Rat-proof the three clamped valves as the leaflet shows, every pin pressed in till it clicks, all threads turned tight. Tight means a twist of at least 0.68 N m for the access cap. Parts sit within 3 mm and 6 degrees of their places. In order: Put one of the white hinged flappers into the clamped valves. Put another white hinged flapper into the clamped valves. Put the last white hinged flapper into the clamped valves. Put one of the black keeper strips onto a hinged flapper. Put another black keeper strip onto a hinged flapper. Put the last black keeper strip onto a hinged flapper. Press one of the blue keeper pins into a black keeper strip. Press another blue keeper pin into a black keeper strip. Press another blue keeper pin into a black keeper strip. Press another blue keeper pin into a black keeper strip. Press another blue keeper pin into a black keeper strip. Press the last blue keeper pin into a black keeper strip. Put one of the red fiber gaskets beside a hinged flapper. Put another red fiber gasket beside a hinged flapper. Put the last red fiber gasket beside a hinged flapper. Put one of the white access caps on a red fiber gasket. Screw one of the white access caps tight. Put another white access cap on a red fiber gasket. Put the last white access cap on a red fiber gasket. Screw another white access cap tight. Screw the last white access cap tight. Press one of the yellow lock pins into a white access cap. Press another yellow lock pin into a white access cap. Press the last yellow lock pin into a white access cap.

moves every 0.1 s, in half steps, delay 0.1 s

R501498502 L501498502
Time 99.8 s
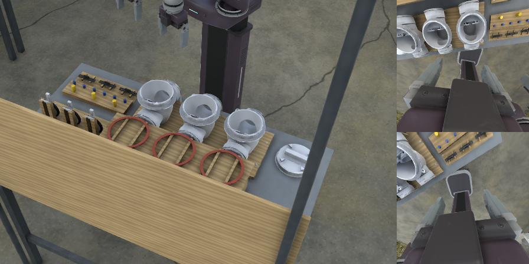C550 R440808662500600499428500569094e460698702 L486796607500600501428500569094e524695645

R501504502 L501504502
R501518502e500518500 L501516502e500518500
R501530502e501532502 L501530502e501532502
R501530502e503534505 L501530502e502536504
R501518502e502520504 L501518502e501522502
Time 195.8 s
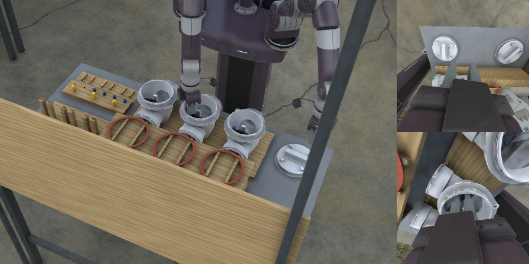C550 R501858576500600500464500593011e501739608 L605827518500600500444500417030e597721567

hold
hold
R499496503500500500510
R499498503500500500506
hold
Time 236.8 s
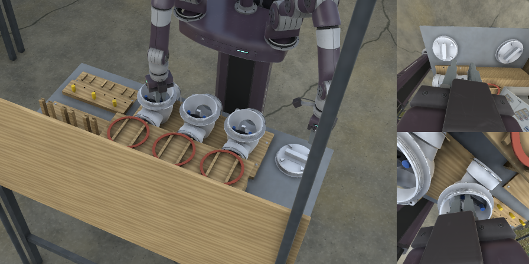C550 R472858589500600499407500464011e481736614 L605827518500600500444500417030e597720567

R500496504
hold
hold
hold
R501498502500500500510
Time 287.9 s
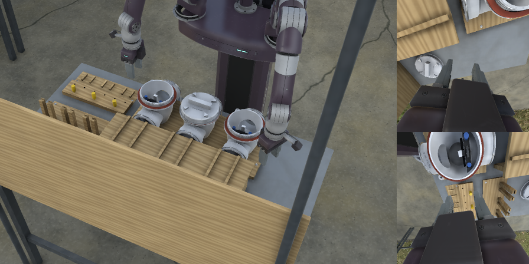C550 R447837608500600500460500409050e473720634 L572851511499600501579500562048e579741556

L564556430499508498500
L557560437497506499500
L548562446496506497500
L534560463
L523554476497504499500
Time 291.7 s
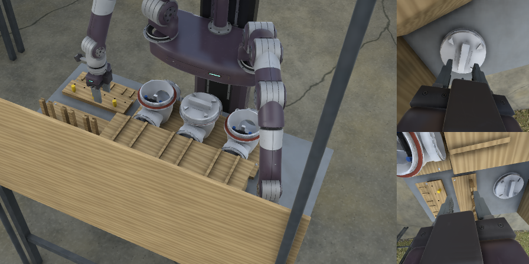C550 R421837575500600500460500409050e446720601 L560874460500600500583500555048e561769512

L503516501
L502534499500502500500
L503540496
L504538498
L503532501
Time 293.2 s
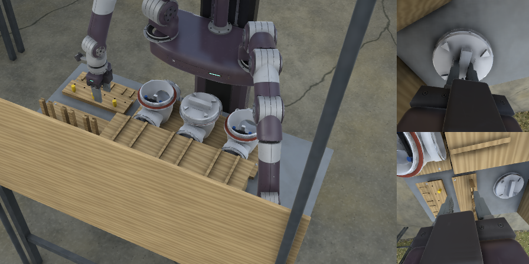C550 R421837575500600500460500409050e446720601 L561888459500600500584500555019e561785512

hold
hold
R489502483 L501478502500492500500
R475506463 L501456502500480500500
R461516442 L499432503500454500500
R450526427 L498418505501430502500
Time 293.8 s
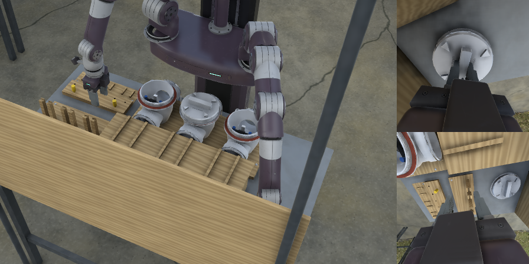C550 R417838570500600500460501409050e444722598 L561883459500600500578500563019e561781512

R443532417 L497408506501416502500
R440536412 L496408509501412502500
R442538411 L494410510503412501500
R442538411 L493410513503414501500
R445536416 L492410514501414502500
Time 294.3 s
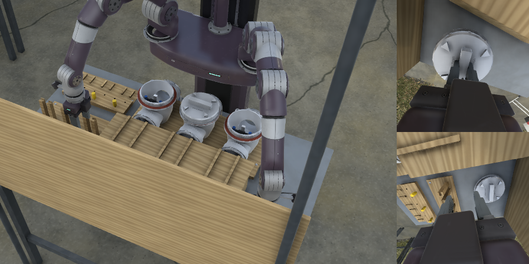C550 R403847548501600501460501409050e434737584 L560861461500600500513500599019e561760514

R448534422496502502500 L489410517500412500500
R456530433 L486412524503412501500
R464524447 L484414529503414501500
R474518462 L478420535501414502500
R483512473 L473426542501412502500
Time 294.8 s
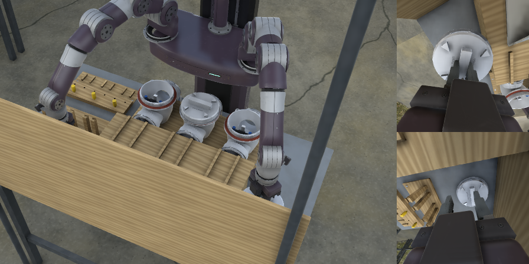C550 R391855529501600501459501409050e427758572 L556837467500600499434501575019e558738523

R491506487 L464442552501412502500
L457460563501412502500
L452478570501414502500
L451488573501414502500
L449494574501414502500
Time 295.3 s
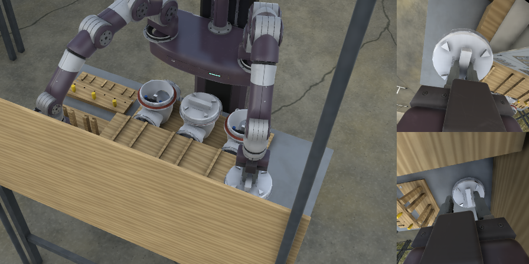C550 R389856527500600500459500409050e426760571 L547828480500600499401500514019e554726532

L449498574502412504500
L449500574502412504500
L449502574501414502500
L451508573503414501500
L454514569501416502500
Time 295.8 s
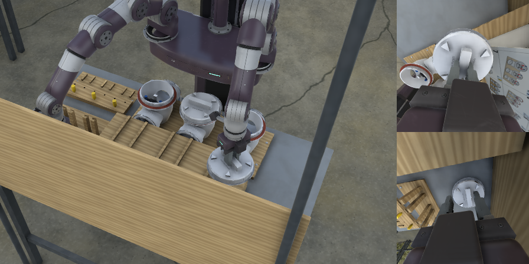C550 R389856527500600500459500409050e426760571 L532829500501600499425500434019e546719544

L459522562501424502500
L466524551501434502500
L476522539501450502500
L485516527501466502500
L492506514499482503500
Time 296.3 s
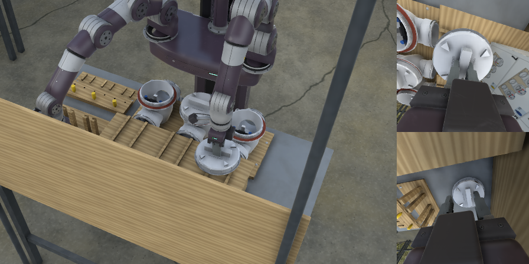C550 R389857527500600500459500409050e426760571 L524835512500600500468500405019e541720547

L498500505
hold
hold
B500499500
B502490500
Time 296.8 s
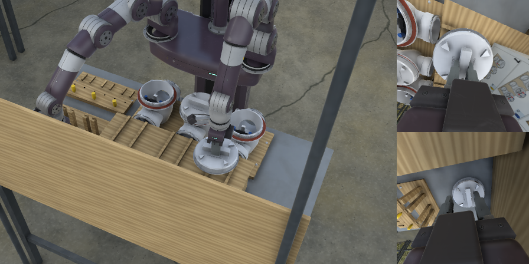C550 R389856527500600500459500409050e426760571 L524836512500600500471500404019e541720547

B506476501
R495500503 B510463502
B511458502
B509463501
B505476501
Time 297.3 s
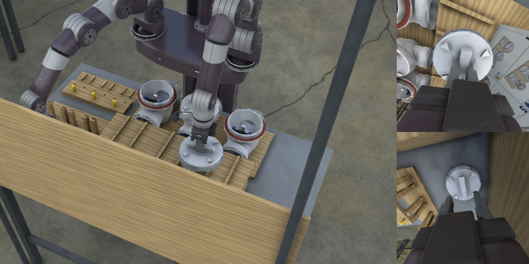C550 R373857529500600500459500409050e413760573 L508836515500600500471500404019e527720550

hold
hold
hold
hold
hold
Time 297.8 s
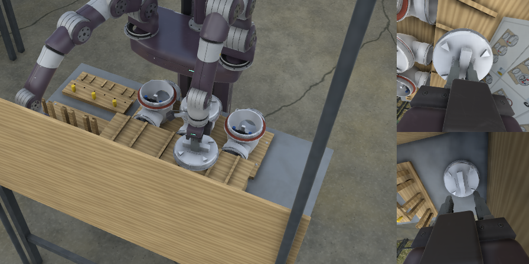C550 R372856530500600500459500409050e407760574 L507836516499600500472499404019e522720551

hold
hold
hold
hold
hold
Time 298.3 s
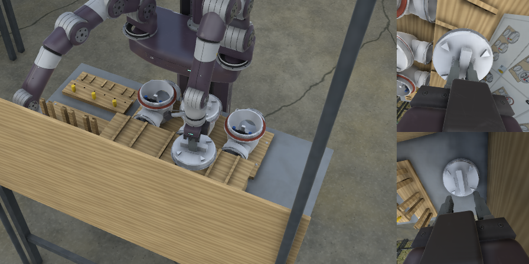C550 R371856530500600500459500409050e407760574 L506836516500600500472499404019e522720551

R499512503
R500530504
R500546504
R500552504
R500550504
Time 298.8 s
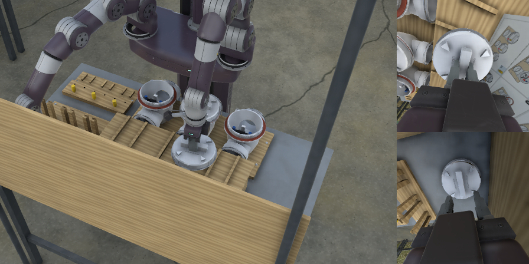C550 R370865530500600500459500409050e406767573 L505836516500600500472499404019e522720551

R502542504
R502530504
R501520502
R501510502
R503502501
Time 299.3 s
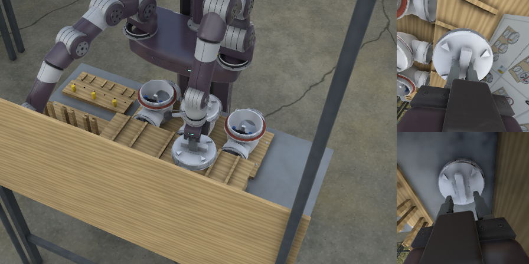C550 R370873531500600500459500409050e406773573 L505836516500600500472500404019e522720551

hold
hold
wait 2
R502514504500500500490
R503532505
R504540507
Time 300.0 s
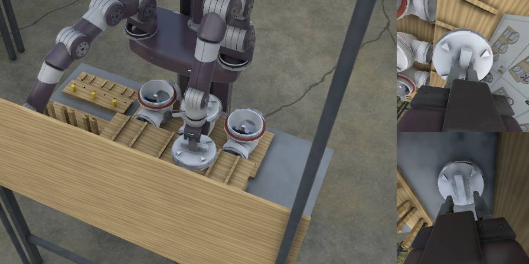C550 R370875531500600500459500409040e405776573 L505836516500600500472499404019e522720551

R503536505
R503532505
R504528503
R503526501
R501522502
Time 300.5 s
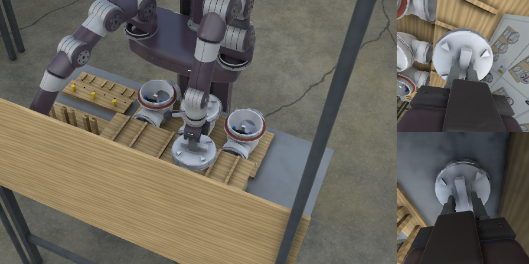C550 R371885531500600500459500409040e405784573 L505836516500600500472499404019e522720551

R501512502
R501502502
hold
R502498504501498502460
hold
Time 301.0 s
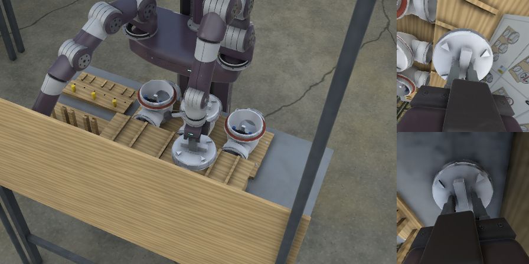C550 R371887531500600500459500409038e406786573 L505836516500600500472500404019e522720551

R503498501500500500500
hold
hold
hold
R501478502
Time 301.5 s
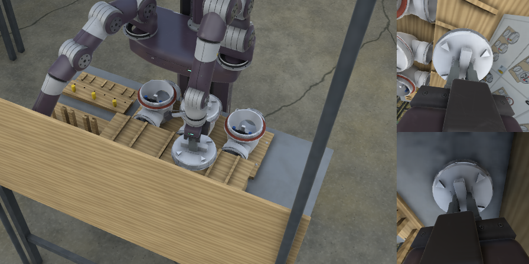C550 R371887531500600500460500408019e406786573 L505836516500600500472500404019e522720551

R504454503
R506422503500498500500
R513404507500496500500
R525392512500494500500
R536392516
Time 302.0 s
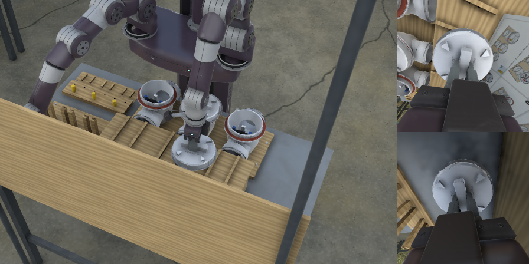C550 R373869532499600499462499407019e407766574 L505836516500600500472500404019e522720551

R551398522502496499500
R564408529502496499500
R576420534502494499500
R585432538
R592444543501494497500
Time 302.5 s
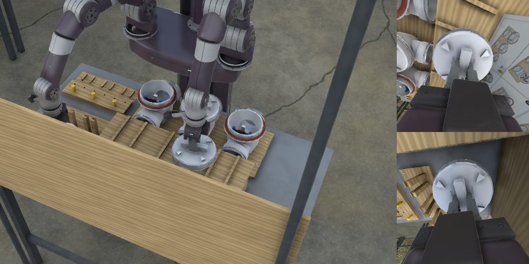C550 R388849539499600499465499406019e416745578 L505836516500600500472500404019e522720551

R596458545501494497500
R595472544
R589482542502496499500
R577490535
R563496531502496499500
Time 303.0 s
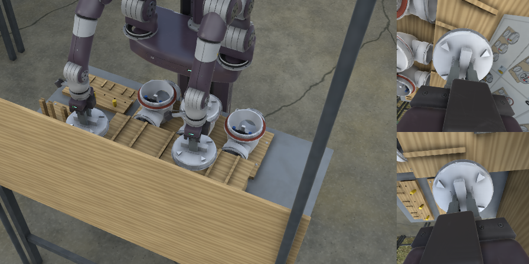C550 R413841550499600499469499405019e432728587 L506836516500600500472500404019e522720551

R547500522
R532502517
R516500509
hold
R501498502
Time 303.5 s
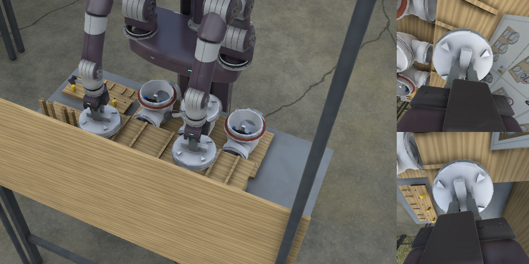C550 R420842553500600500470500404019e435726588 L505836516500600500472500404019e522720551

R501498502
hold
B494502500
B484507500
B471512500
B460516500
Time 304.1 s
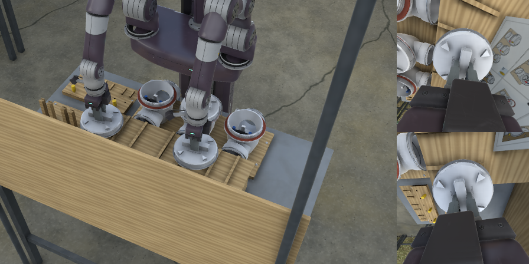C550 R422843555500600500470500404019e438726590 L508836518500600500472500404019e524720553

B451520500
B445523500
B440525500
B438526499
B440526499
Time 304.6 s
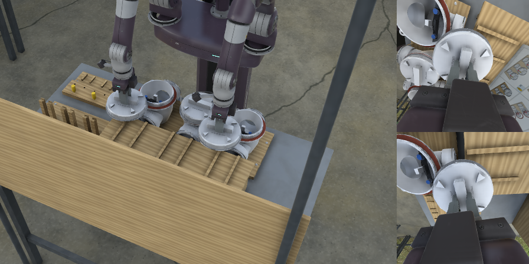C550 R444842577500600500470500405019e457726609 L530836540500600500472500404019e544720572

B443524500
B449521500
B457517500
B468513500
B479509500
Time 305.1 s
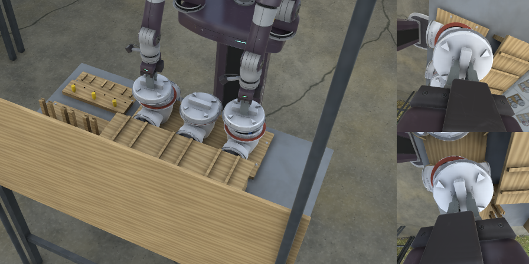C550 R467842598499600500470499405019e482726632 L553835561499600499471499404019e568720595

hold
hold
hold
hold
hold
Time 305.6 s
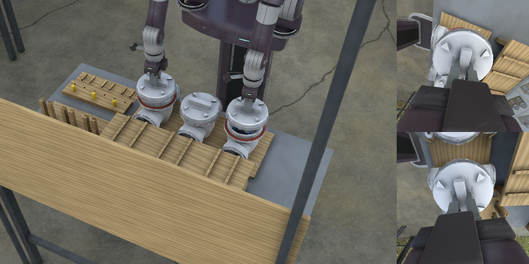C550 R468842598500600500470500405019e484726634 L553836561500600500471500404019e570720597

hold
hold
hold
hold
hold
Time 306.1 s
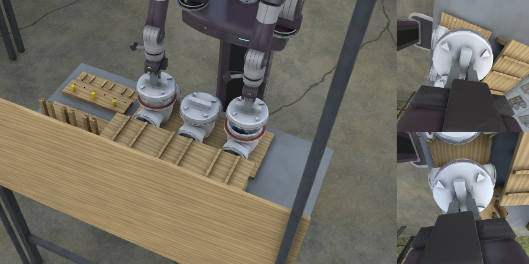C550 R468842599499600500470500405019e484726634 L554836562500600500471500404019e570720597

hold
R503508505 L501516506
R504520507 L500538509
R501524506500498500500 L499548507
R500520504 L499544503
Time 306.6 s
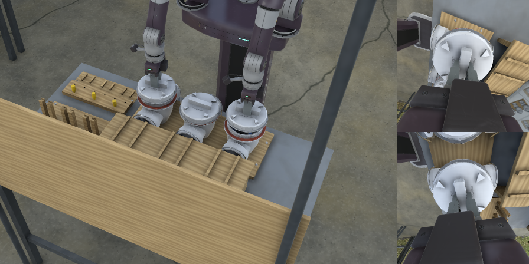C550 R468846599500600500471500404019e483729632 L553842562500600500471500404019e568724593

R502516504 L500534504
R502512504 L502522504500500500500
R502506504 L502514504
L501514502
L501508502
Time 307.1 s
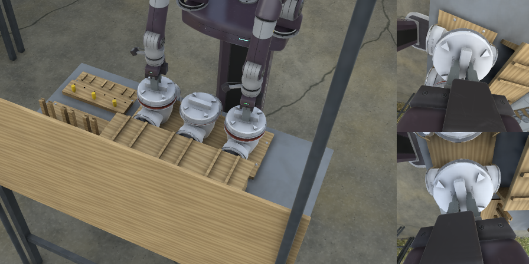C550 R468848599500600500471500404019e482730631 L553849563500600500471500404020e566729590

hold
hold
R501502502500546500500 L501504502498544501500
R501502502500592500500 L501504502498586501500
R501502502500614500500 L500504500500604500500
R501502502500616500500 L500504500499606498500
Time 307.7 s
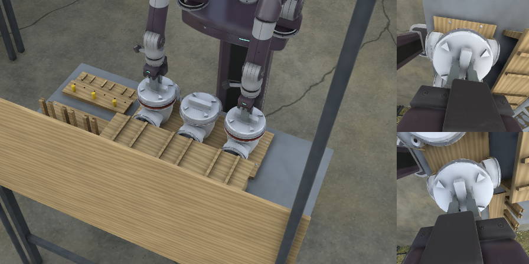C550 R468848600500600500435500424019e482731631 L553849563500600500437500422020e566729590

R501502502500618500500 L500504500499608498500
R500502500500616500500 L500504500497608499500
R500502500500616500500 L498504501497608499500
R498502501501616502500 L498504501497608499500
R498502501501616502500 L499504503497606499500
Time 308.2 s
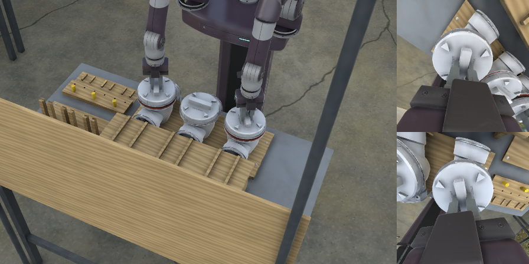C550 R469849600500600500400500508019e482731631 L553849563500600501400500497019e566729589

R498502501501616502500 L499504503497606499500
R498502501501616502500 L499504503497608499500
R496502502500618500500 L497504504497608499500
R496502502500618500500 L497504504497608499500
R496502502501616502500 L498504505497606499500
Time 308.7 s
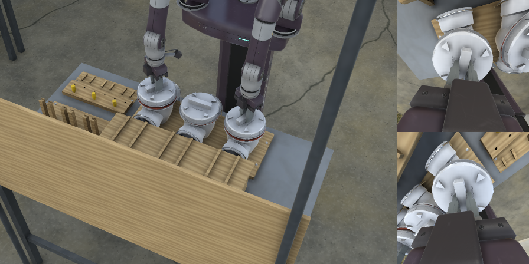C550 R469849599500600499467500594019e482731630 L553850563500600501448499586020e566729589

R496502502501616502500 L498504505497608499500
R496502502501616502500 L500504504497608499500
R496502505501616502500 L500504504497606499500
R496502505501616502500 L500504504499608498500
R496502505501616502500 L500504504499608498500
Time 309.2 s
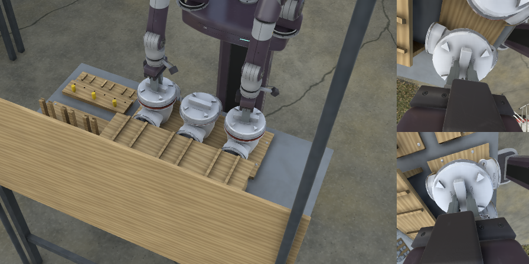C550 R469849599500600499556500583019e482731630 L553850563500600500531500595020e566729589

R496502505503616501500 L501504506499606498500
R497502506503616501500 L501504506497606499500
R498502505503608501540 L503504505497608499500
R498502505503570501540 L503504505497608499500
R497498504501528502524 L503504505497600499540
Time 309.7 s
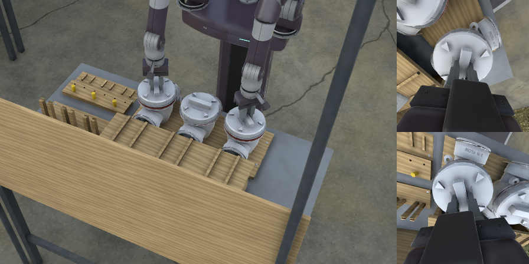C550 R468850599500600500599500488055e482731630 L553850563500600501598500519020e566729589

R499490503 L502504504497564499540
R502482504500496500500 L502502504497526499536
R501470502500484500500 L501490502
R501462502500466500500 L501482502500498500500
R501472502500434500500 L501468502500484500500
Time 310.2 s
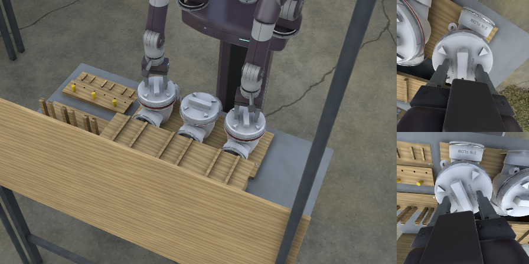C550 R468845599500600500600500490064e483727632 L553850563500600500598500481064e566728590

R501488502499404498500 L501462502500466500500
R501498502501390497500 L501472502500434500500
R501500502500388500500 L500490500500406500500
R500500500500388500500 L500498500501390502500
R501498502499388498500e500504504 L501500502501388502500
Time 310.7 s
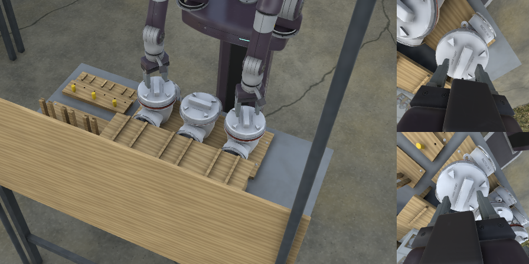C550 R468843600500600500571501571064e483726633 L553844563500600500594500534064e567725593

R501498502499390498500 L502498504500388500500
R502498504500390500500 L502498504500388500500
R501498502500388500500 L499498503500388500500
R501500502500388500500 L500500500501388502500
R500500500499388498500 L500498500501390502500
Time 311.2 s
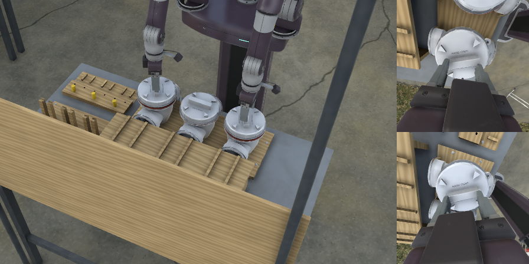C550 R468843600500600500478500598064e483727633 L553844564500600500520500598064e568725593

R501498502502388499500 L501498502500388500500
R499498503500390500500 L501498502500388500500
R501498502500388500500 L501498502500388500500
R501500502499388498500 L501498502501388502500
R501500502500388500500 L499500503501388502500
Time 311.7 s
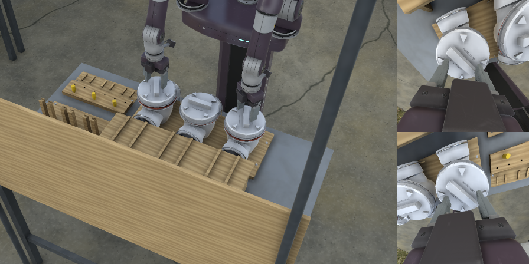C550 R468843599500600500406500533064e483727633 L553844563500600500428500569064e568725593

R501498502500388500500 L501500502500388500500
R501498502500388500500 L501498502500390500500
R501498502499388498500 L501498502498388501500
R499498503499390498500 L501498502499388503500
R499498503500388500500 L501498502501388502500
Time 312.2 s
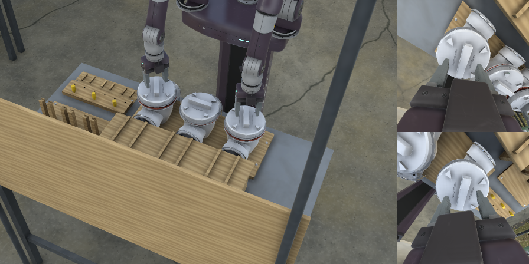C550 R468843599500600500422500438064e483726633 L553844563500600500403500476064e568725593

R502498504500388500500 L501498502501390502500
R503498501500388500500 L501500502500388500500
R501498502500388500500 L501500502500388500500
R501500502499390498500 L499498503500388500500
R501500502499390498500 L499498503498388501500
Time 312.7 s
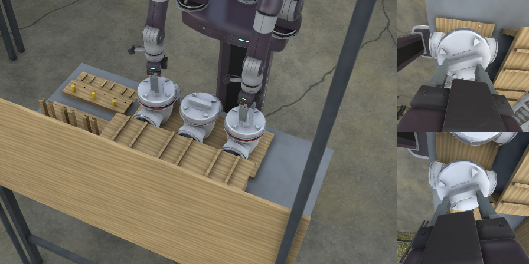C550 R468843599500600500501500400064e483726633 L553844563500600500460500409064e568725593

R499498503499388498500 L501498502498390501500
R501498502498396501500 L501498502501390502500
R501498502498434501500 L501498502501388502500
R501498502500474500500 L501498502500396500500
L501498502500434500500
